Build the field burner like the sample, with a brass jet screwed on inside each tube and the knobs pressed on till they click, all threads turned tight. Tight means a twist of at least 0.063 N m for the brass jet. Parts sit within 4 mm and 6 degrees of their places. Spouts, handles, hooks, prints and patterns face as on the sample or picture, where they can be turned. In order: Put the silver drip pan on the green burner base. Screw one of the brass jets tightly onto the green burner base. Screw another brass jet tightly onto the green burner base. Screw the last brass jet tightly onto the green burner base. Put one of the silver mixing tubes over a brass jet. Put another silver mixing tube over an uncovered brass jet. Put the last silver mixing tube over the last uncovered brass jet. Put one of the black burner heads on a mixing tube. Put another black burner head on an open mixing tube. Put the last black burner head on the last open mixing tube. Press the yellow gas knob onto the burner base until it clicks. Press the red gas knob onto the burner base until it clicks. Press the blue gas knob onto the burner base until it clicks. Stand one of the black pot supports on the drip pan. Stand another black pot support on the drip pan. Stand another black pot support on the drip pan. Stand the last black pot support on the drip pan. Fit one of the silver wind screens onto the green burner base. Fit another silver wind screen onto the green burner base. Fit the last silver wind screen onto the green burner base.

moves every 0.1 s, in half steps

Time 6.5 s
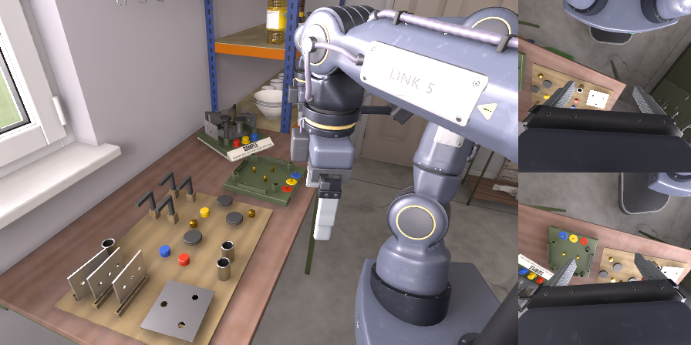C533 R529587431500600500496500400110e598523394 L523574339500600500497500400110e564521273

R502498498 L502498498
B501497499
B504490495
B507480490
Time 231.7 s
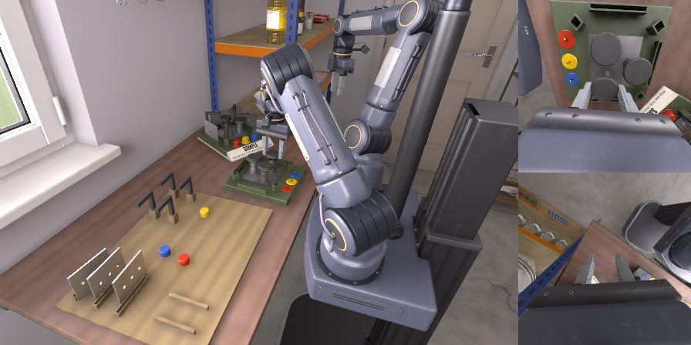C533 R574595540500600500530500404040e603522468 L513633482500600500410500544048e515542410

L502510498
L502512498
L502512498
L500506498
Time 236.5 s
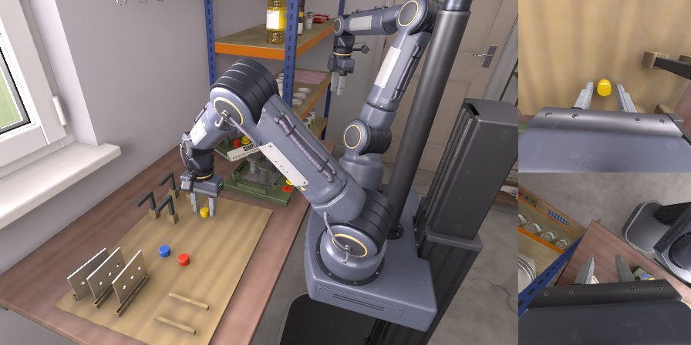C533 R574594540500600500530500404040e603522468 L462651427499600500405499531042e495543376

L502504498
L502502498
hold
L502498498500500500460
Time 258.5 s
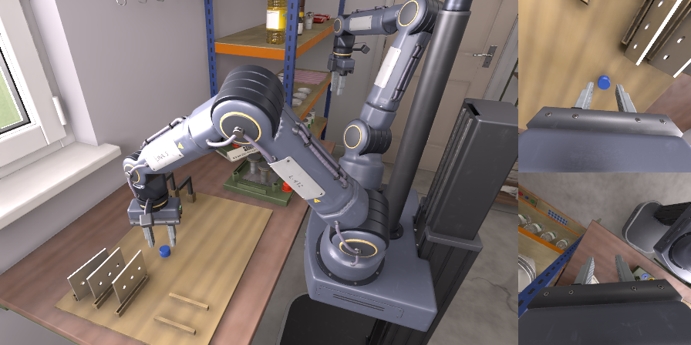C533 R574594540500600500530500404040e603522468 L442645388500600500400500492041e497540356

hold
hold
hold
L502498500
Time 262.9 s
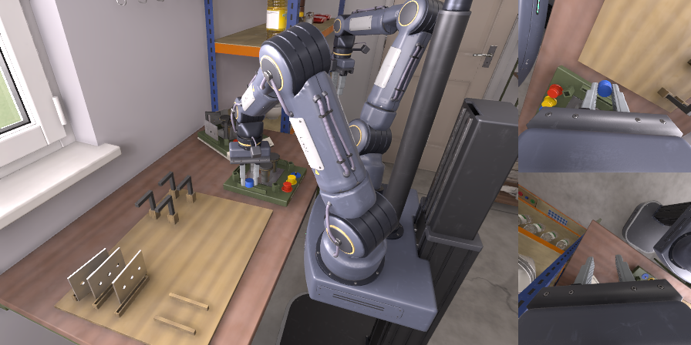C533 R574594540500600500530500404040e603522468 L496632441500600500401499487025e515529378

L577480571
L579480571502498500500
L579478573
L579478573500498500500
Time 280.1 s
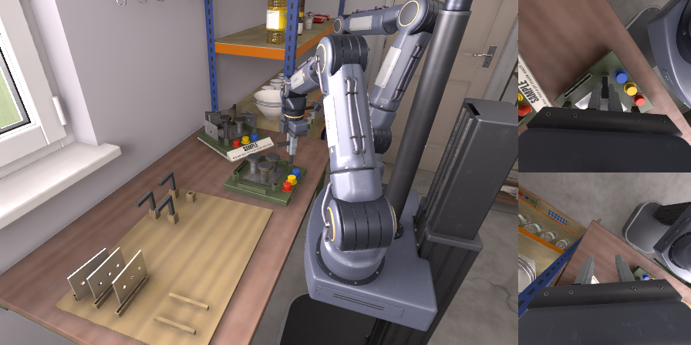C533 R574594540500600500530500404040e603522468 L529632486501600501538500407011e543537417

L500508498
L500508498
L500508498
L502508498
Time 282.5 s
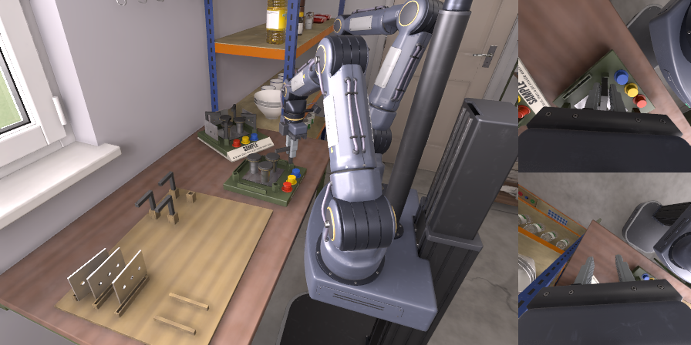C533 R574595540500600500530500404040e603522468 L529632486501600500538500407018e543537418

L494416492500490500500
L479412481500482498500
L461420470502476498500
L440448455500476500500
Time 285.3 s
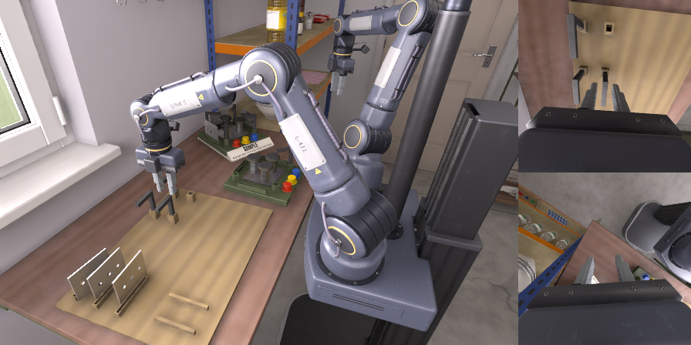C533 R574594540500600500530500404040e603522468 L440625418501600502595500468027e506537389

hold
L500500498
hold
hold
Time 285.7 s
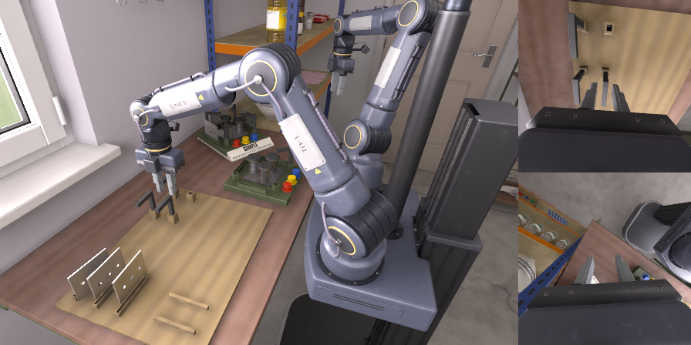C533 R574594540500600500530500404040e603522468 L439626418501600502595500468027e506537389

hold
L504514496504498502500
L504530494506498502500
L502540496
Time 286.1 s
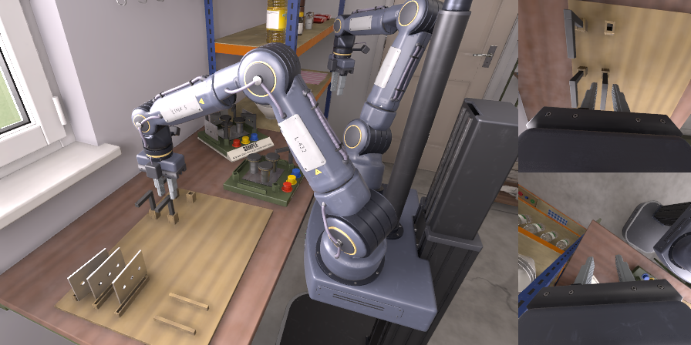C533 R574594540500600500530500404040e603522468 L440630418500600505595501469027e505537388

L502544500
L502544500
L502538500
L502528500
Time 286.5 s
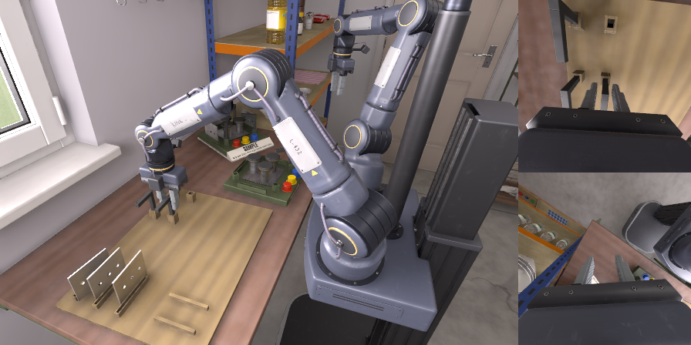C533 R574594540500600500530500404040e603522468 L440639418501600505595501469027e502540390

L502516500
hold
L502502498
L502500498500500500473
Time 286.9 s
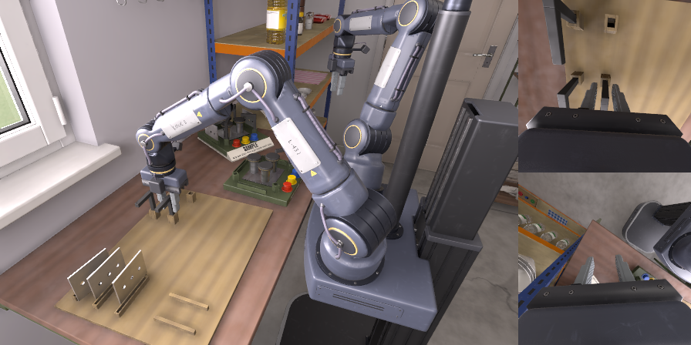C533 R574594540500600500530500404040e603522468 L440641418500600505595501469027e502541391

hold
hold
hold
hold
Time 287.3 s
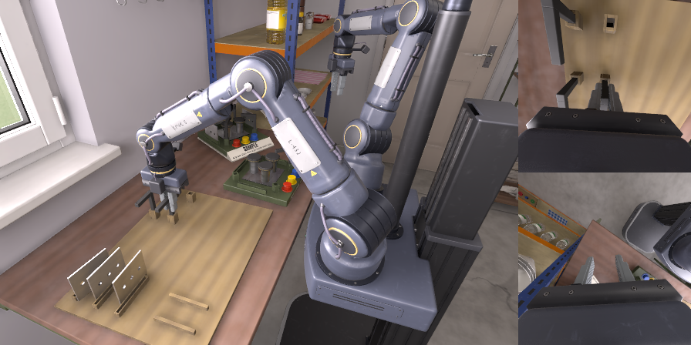C533 R574594540500600500530500404040e603522468 L440641418501600505595501469011e502541391

hold
L500496498502500500500
L500482496
L500466496
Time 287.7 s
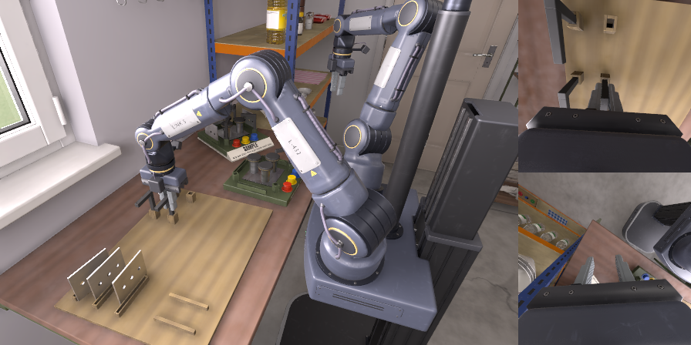C533 R574595540500600500530500404040e603522468 L440639418501600505595501469011e502540390

L500450496500502500500
L502446496500506502500
L508452500500518502500
L518464505500530500500
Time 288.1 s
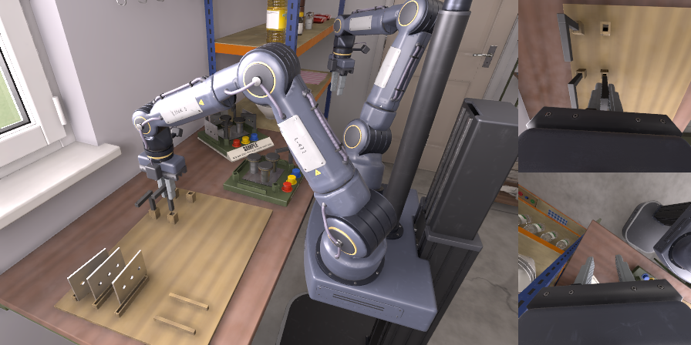C533 R574594540500600500530500404040e603522468 L441629418501600505592501460011e505537387

L531478513498536500500
L541488516500538502500
L545494518500538502500
L545494518500538500500
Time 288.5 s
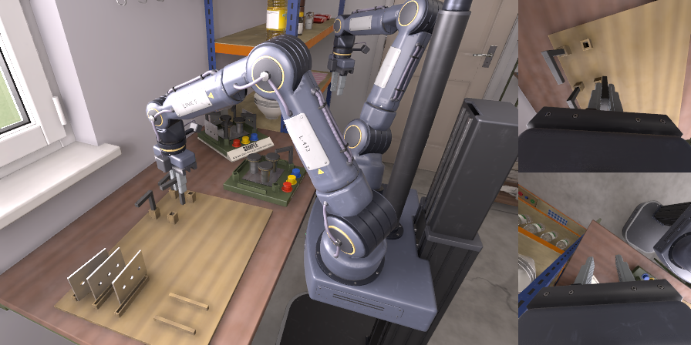C533 R574594540500600500530500404040e603522468 L449626422501600505577502436011e509533385

L547494518500538500500
L547494518500536500500
L547494520500538500500
L545494518500538500500
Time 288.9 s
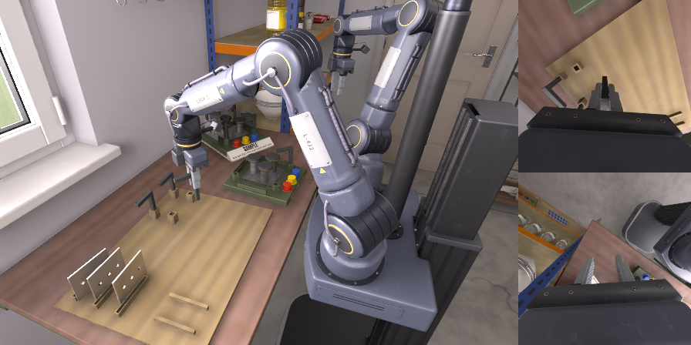C533 R574594540500600500530500404040e603522468 L458626426502600504556502417011e513531383

L545494518500536502500
L547496518500536502500
L547494518500538502500
L547494518500538500500
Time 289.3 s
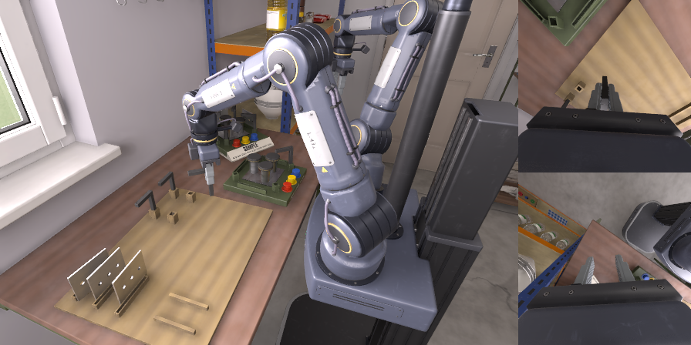C533 R574594540500600500530500404040e603522468 L468625431502600503531503405011e516529382

L545494518500536500500
L547494518500536500500
L547494518500538500500
L545496518500538502500
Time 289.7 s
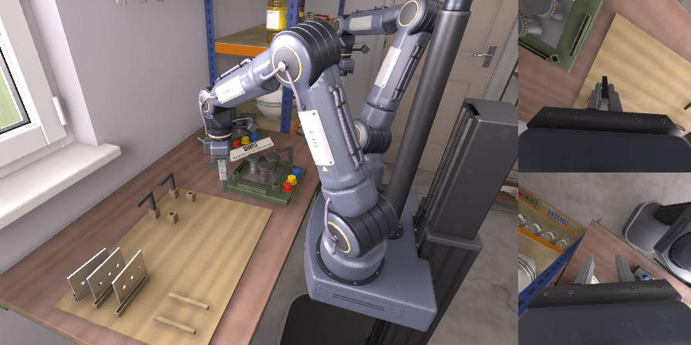C533 R574594540500600500530500404040e603522468 L477624435503600502504502400011e519527381

L547496518500538502500
L547494518500538502500
L545494518500536500500
L545494518500536500500
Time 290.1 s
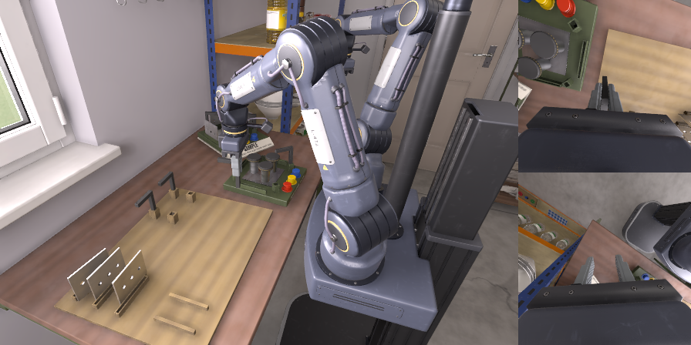C533 R574594540500600500530500404040e603522468 L487623440502600502477502403011e521526381

L547494518500538500500
L547494518500538502500
L547494518500538502500
L545494518500536500500
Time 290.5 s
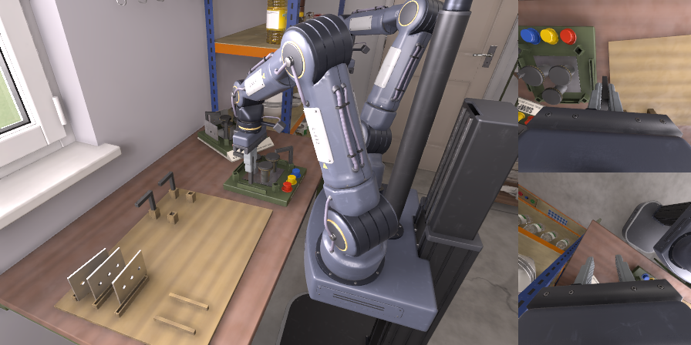C533 R574595540500600500530500404040e603522468 L496623444502600501451502413011e523526381

L547494518500536500500
L547496518500538500500
L547496518500538502500
L547496518500538500500
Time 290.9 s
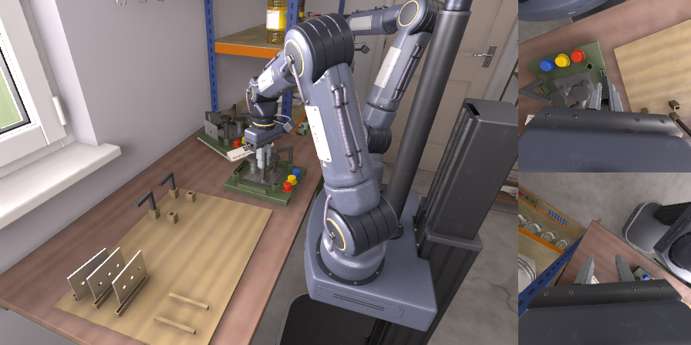C533 R574595540500600500530500404040e603522468 L506622449501600500429501430011e525526382

L545494518500538500500
L541496516500538500500
L537506514502538502500
L528514509502536502500
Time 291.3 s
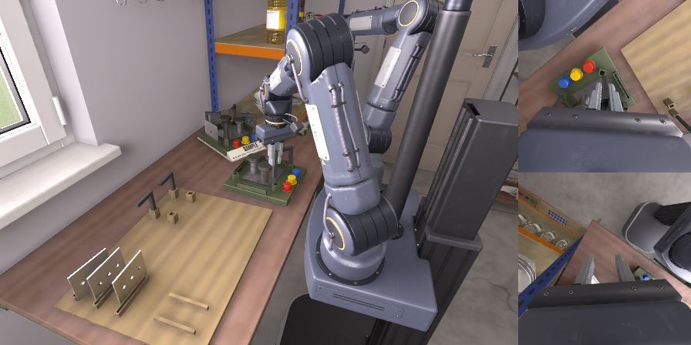C533 R574595540500600500530500404040e603522468 L514623452501600500412501452011e525526385

L516516503500526500500
L506514502500516500500
L502510500
L502506496
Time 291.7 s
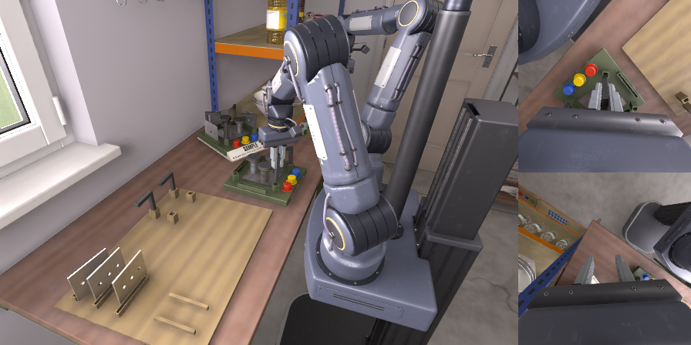C533 R574595540500600500530500404040e603522468 L515626453501600500407501462011e524527387

L500504496500500500500
L500502498
L500500498
L502500498
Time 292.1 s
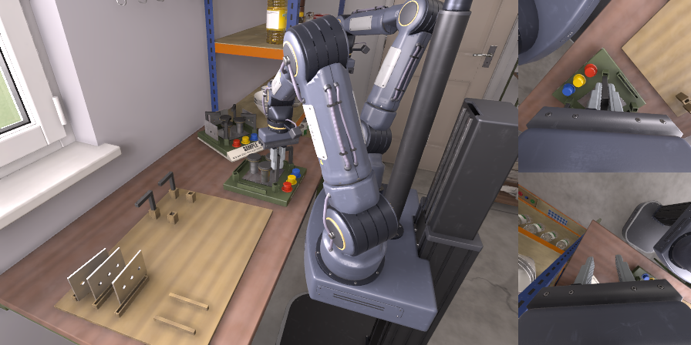C533 R574595540500600500530500404040e603522468 L515627453501600500407500462011e524527387

hold
hold
hold
L500500496
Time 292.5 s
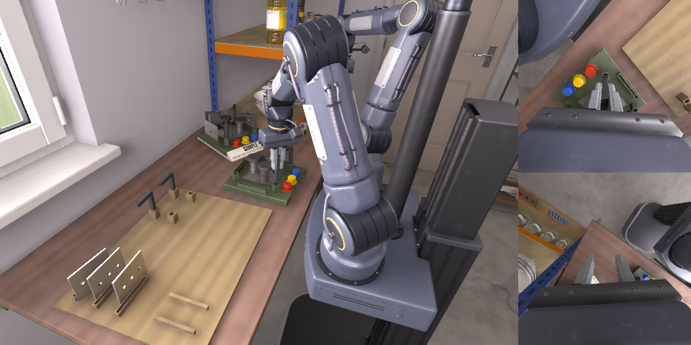C533 R574595540500600500530500404040e603522468 L515627453501600500407500462011e524527387

L500502496
L500504496498502500500
L500504496
L500504496498500500500
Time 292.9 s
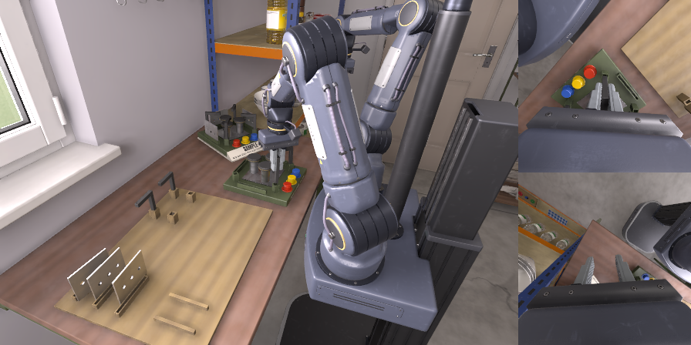C533 R574595540500600500530500404040e603522468 L515628453501600498407500463011e524527388

L500504496
L502504498
L502506498
L500506498
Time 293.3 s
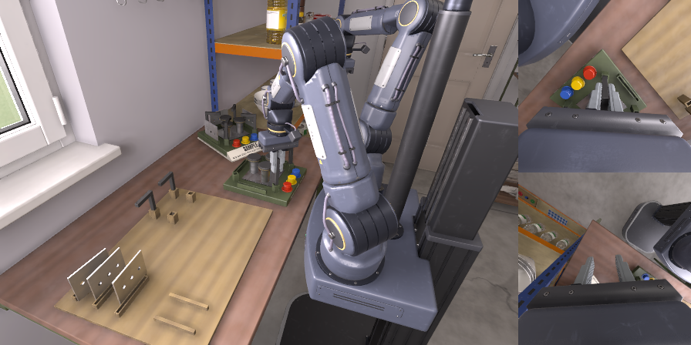C533 R574595540500600500530500404040e603522468 L515629453501600498407500463011e523527389

L500504496
L500506496
L502508498
L502508498
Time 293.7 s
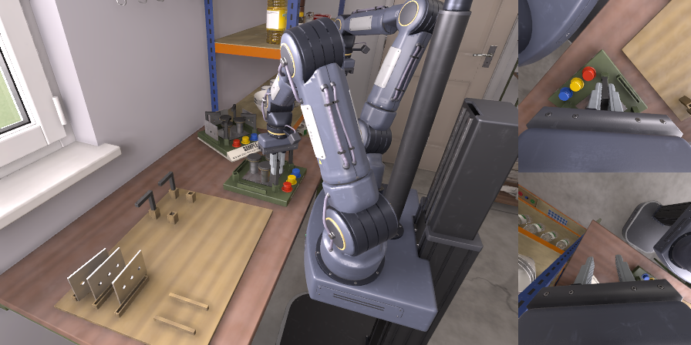C533 R574595540500600500530500404040e603522468 L515631453501600498407500462011e523528390

L502508498
L500508498
L500510498
L500510496
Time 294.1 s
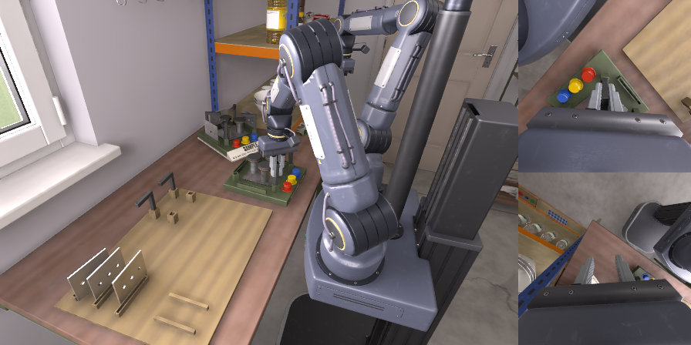C533 R574595540500600500530500404040e603522468 L515634453501600498407500463011e523528391

L502508496
L502508498
L502510498
L500510498
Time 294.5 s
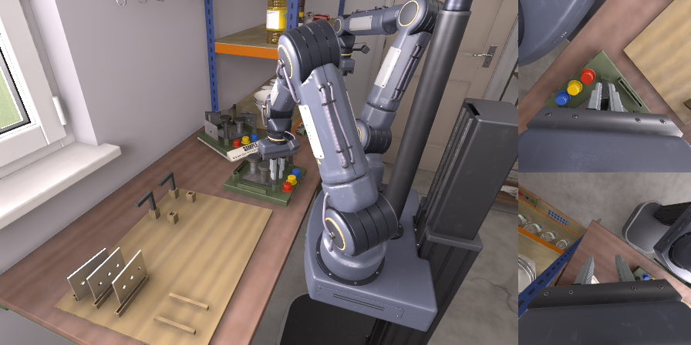C533 R574595540500600500530500404040e603522468 L515636453501600498407500463011e522529392

L500508498
L502506498
L502498498
hold
hold
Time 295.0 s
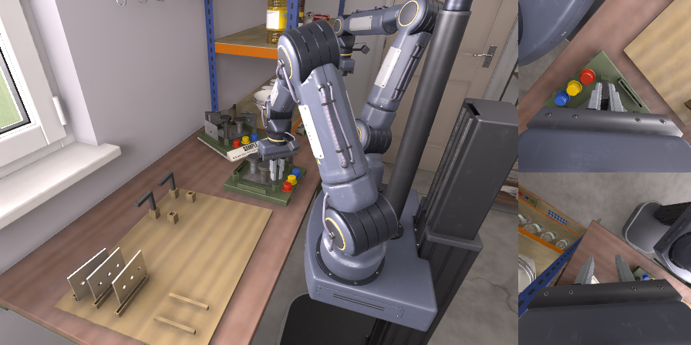C533 R574595540500600500530500404040e603522468 L515636453501600498407500463011e522529393

hold
hold
hold
L500498498500500500510
L500498498500500500507
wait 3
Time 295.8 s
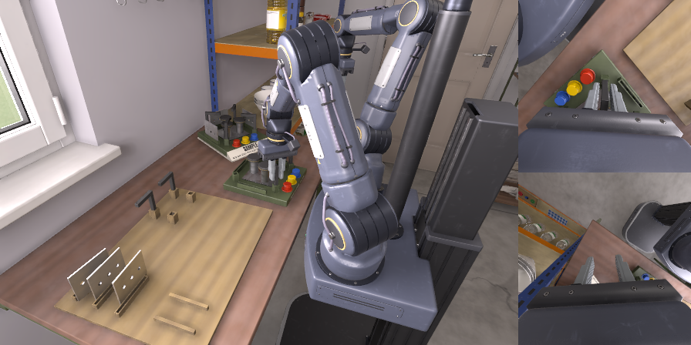C533 R574595540500600500530500404040e603522468 L515636453501600498407500463018e522529393

hold
L502492496
L502476496
L500458498502496500500
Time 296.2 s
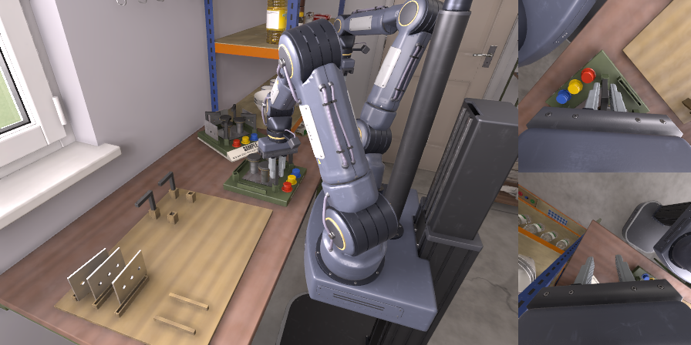C533 R574595540500600500530500404040e603522468 L515633453501600498407500462018e522529391

L500442498502486500500
L498438496500476500500
L492442494500468500500
L486452493500464500500
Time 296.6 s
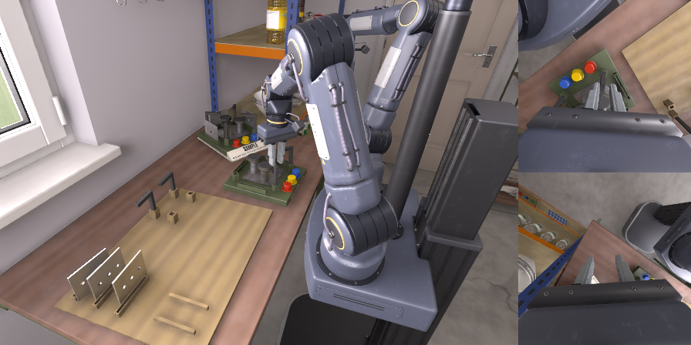C533 R574595540500600500530500404040e603522468 L514621452501600499416500446018e526526385

L480458491500462500500
L475466489500462500509
L469472487500462500500
L461480486500460500500
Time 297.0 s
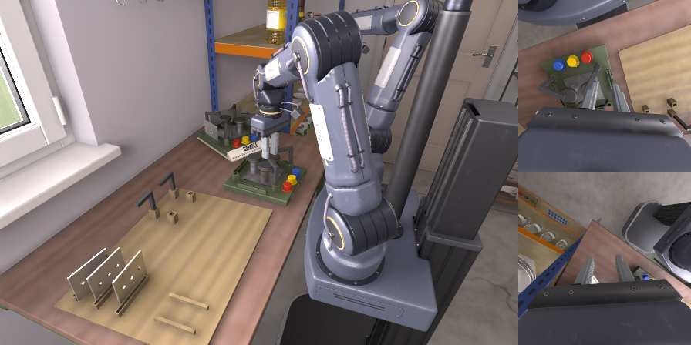C533 R574595540500600500530500404040e603522468 L508614450501600499435500424027e527524382

L455486484500460500500
L449494482500462500500
L445498478500462500500
L441502477500460500500
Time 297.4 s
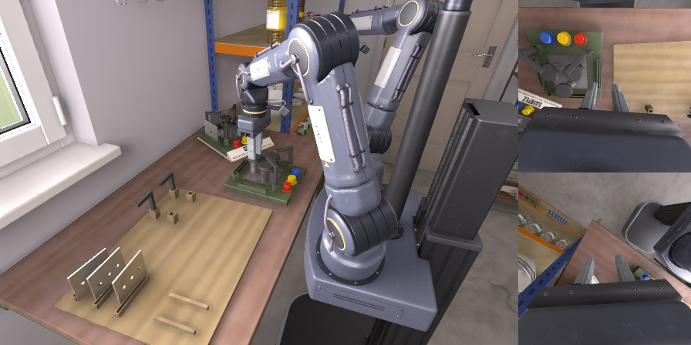C533 R574595540500600500530500404040e603522468 L497613447502600499459500409027e526525381

L441504479500462500500
L439506481500462500500
L441506479500462500500
L441506479502462500500
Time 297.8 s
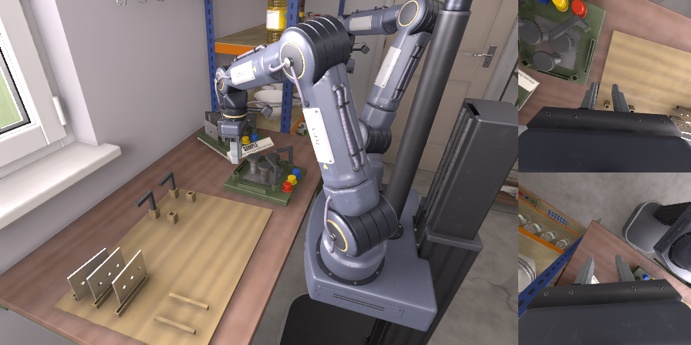C533 R574595540500600500530500404040e603522468 L484614442502600500487500401027e522526381

L441504479502462500500
L439504479500462500500
L439506479500462500500
L439506479500462502500
